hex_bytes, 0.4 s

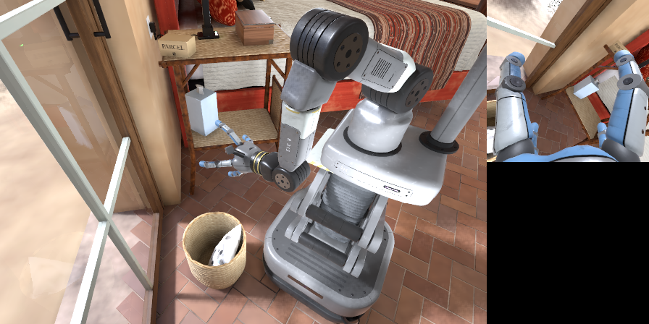R -56 463 549, -71 25 66, 68 2 73, 126, tips 0 -80 119, 83 0 117, 0 83 117, -83 0 117. Camera 1171, 0 68 73, 100 0 0

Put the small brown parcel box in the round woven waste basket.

AE0913BCA74F75497A00080077D7BB81D8007F380081D7F37E38007F3
